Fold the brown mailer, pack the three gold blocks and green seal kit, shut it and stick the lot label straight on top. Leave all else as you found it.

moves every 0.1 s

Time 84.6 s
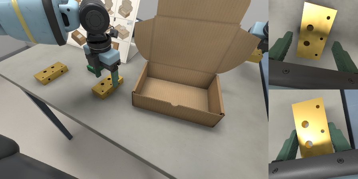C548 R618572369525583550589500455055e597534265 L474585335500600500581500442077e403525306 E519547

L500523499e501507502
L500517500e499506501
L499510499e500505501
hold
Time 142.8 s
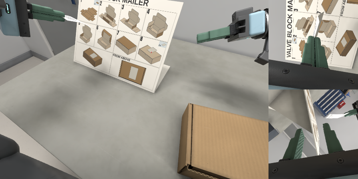C548 R548546339410536522461450423038e612548255 L450532345565537566473593474000e359540263 E519547

R547496464500496500500
R546497465499496500500
R546497465499496500500e522498472
R546497465500496500500e520498472
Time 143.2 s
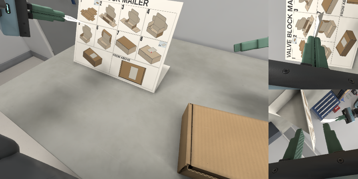C548 R569545324409537517465450421038e624549242 L450532345565537566473593474000e359540263 E519547

R546496465500496500500e517498473
R547497465500496500500e515497474
R543497468500496500500
R526498480
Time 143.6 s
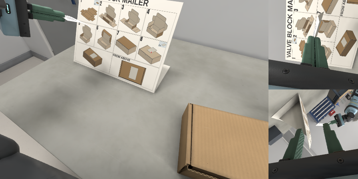C548 R589543310408537513469450419038e631548230 L450532345565537566473593474000e359540263 E519547

R509500493
hold
hold
hold
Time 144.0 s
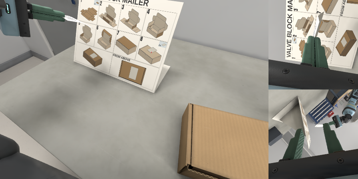C548 R592543308408537512470450419038e632548229 L450532345565538566473593474000e359540263 E519547

hold
B497498498
B488493492
B476487485
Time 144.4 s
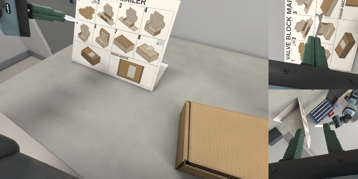C548 R592543308408537512470450419038e631548230 L450532345565538566473593473000e359540263 E519547

B464480477
R501498496 B455475472
B450473468
B448473467
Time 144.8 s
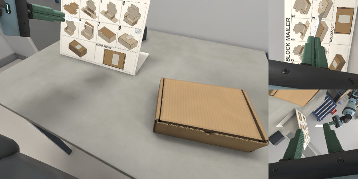C548 R592543308408537512470450419038e630548234 L450532345565538566473593474000e357540265 E519547

L499500499 B450474468
B456477472
B465481477
B476487485
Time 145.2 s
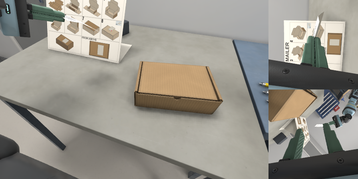C548 R592543308408537512470450419038e631548232 L449532345565537566473593474000e358540265 E519547

B489494493
hold
hold
hold
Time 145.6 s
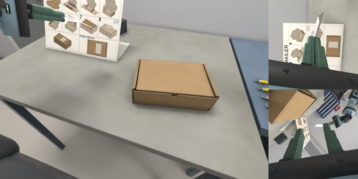C548 R591543308408537512470450419038e632548228 L450532345565538566473593473000e359540263 E519547

hold
hold
hold
hold
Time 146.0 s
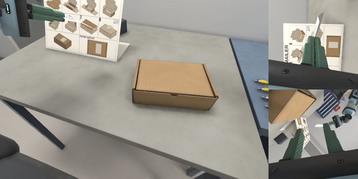C548 R592543308408537512470450419038e632548229 L450532345565538566473593474000e359540263 E519547

L523503499500495500500
L546507497500490500500
L558508496500488500500
L558508496500487500500
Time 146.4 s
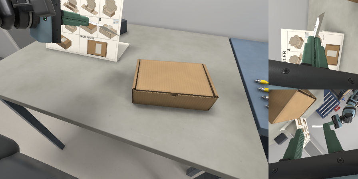C548 R592543308408537512470450419038e631548229 L469535344555538574477592470000e366534276 E519547

L558507493501487500500
L557508491501487500500
L558509488500487499500
L557509485500487499500
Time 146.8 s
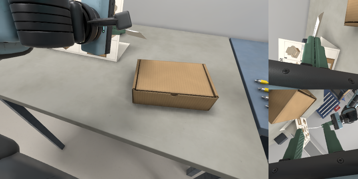C548 R592543308408537512470450419038e631548229 L494539340540538584484593466000e392523300 E519547

L555509482500487500500
L554510479500487500500e590479521
L553510477501487500500e590479509
L553510475501487500500e589489501
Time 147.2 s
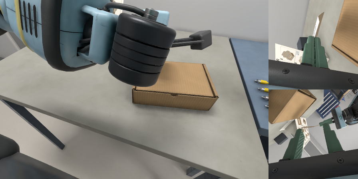C548 R592543308408537512470450419038e631548229 L518543332523537590491593464000e430515311 E519547

L552513475500488500500e586491490
L550515477500488500500e579485479
L534522484500492501500e555486479
L514530493e528498489
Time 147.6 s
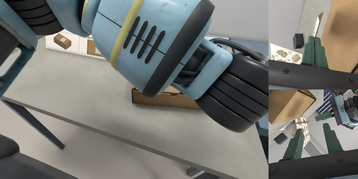C548 R591543308408537512470450419038e631548230 L536551324509537592496593463000e462510305 E519547

L502531499e511508499
L500527499e507512502
L500521497
L500516495
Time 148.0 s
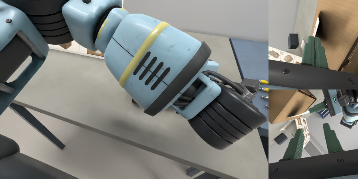C548 R592543308408537512470450419038e631548229 L536562323509538592496593463000e467514304 E519547

L499515494e507503498
L499515495e508494494
L499515496e508497495
L500514496
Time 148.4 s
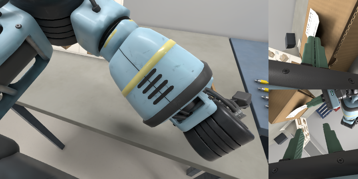C548 R592543308408537512470450419038e631548229 L536569321509538592496593463000e470514303 E519547

L500510497
L500504499
hold
hold
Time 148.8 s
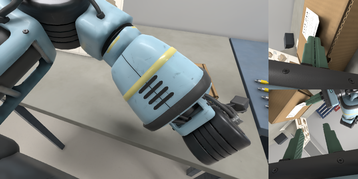C548 R592543308408537512470450419038e632548229 L536571321509538592496593463000e471516303 E519547

L500500498500500500514
L499499497500500499510
L499497493e502493496
L498495489e505488492
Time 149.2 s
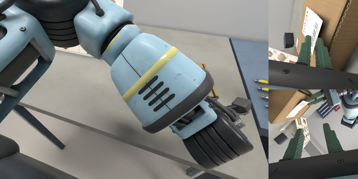C548 R592543308408537512470450419038e632548229 L536570318510538592497593463010e472514302 E519547

L498493484e507486490
L498491483498500501540e504487492
L500491496487500502540
L502490512475500503540
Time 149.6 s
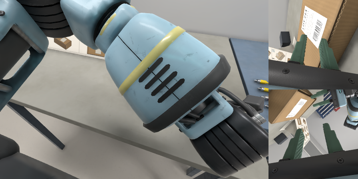C548 R592543308408537512470450419038e631548229 L536566315509550586495587450033e470510301 E519547

L502490519469500504540
L502492519468500504536
L503495518469500504500
L503499518469500503500
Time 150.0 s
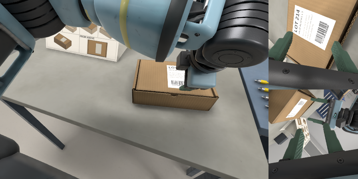C548 R592543308408537512470450419038e631548229 L537563323505584553491553416076e459512307 E519547

L503506519469500503500e498517507
L502512520470500504500
L503515518472500504500
L503517517474500503500
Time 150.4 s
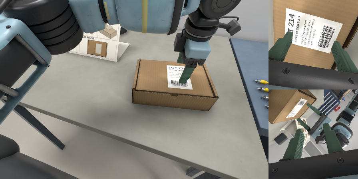C548 R592543308408537512470450419038e632548229 L538568331501599511490511401076e462522309 E519547

L501519511483500502500
L500522505493500500500
L500516502
hold
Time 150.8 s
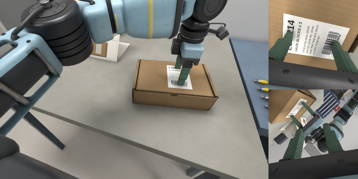C548 R592543308408537512470450419038e632548230 L538574334501600500489500401076e466528309 E519547

L499501501
L499495501499500501460
L499492501500500501460
L500493500500500500460
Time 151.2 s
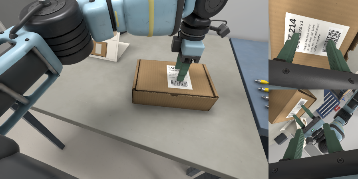C548 R592543308408537512470450419038e631548229 L538572334500600500489500401046e466527309 E519547

L500498499500500500465
L500502500
L500507500
L500511500e500502501
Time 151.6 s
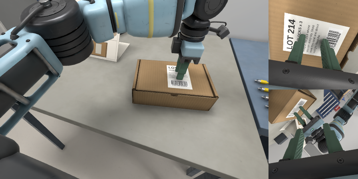C548 R592543308408537512470450419038e631548229 L538574333500600500489500401023e466528309 E519547

L500509500
hold
hold
hold
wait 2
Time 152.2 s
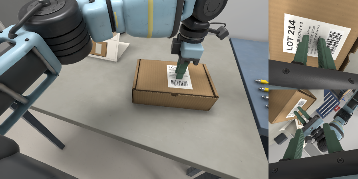C548 R592543308408537512470450419038e632548229 L538574334500600501489501401018e465527309 E519547

L497482499
L491462499499500501540
L472461500500500500540
L452475499500500500540e451486511
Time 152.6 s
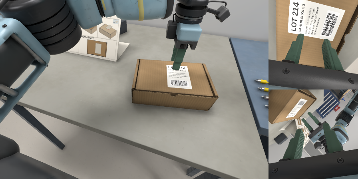C548 R592543308408537512470450419038e631548229 L529561333500600501489501401043e460522310 E519547

L441484500499500500540e441491511
L438489499499500500529e438494507
L438490498
L438490498
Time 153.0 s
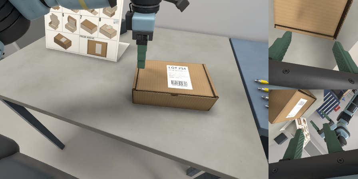C548 R592543308408537512470450419038e631548229 L503556332501600501489501401080e433519312 E519547

L438490499
L437490499e445498489
L438490499e445491482
L442490498e451495481
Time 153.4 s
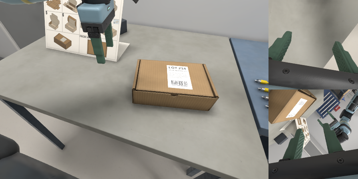C548 R592543308408537512470450419038e632548229 L476552331501600501489501401080e409518307 E519547

L464494498e471499488
L488499500
hold
hold
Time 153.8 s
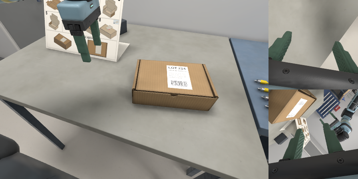C548 R592543308408537512470450419038e631548229 L470551331500600500489500401080e401519304 E519547

hold
hold
hold
L499500500
hold
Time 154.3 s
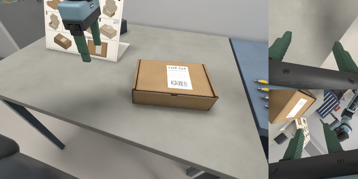C548 R592543308408537512470450419038e631548229 L469551331500600500489500401080e401519304 E519547

hold
hold
hold
hold
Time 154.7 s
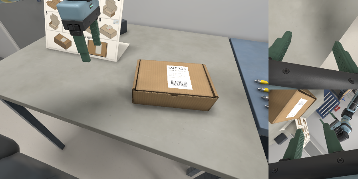C548 R592543308408537512470450419038e631548229 L469551331500600500489500401080e401519304 E519547

hold
hold
hold
hold
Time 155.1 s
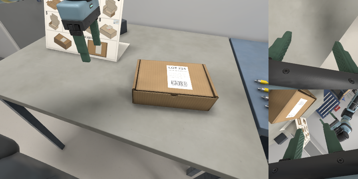C548 R592543308408537512470450419038e631548229 L469551331500600500489500401080e401519304 E519547

done
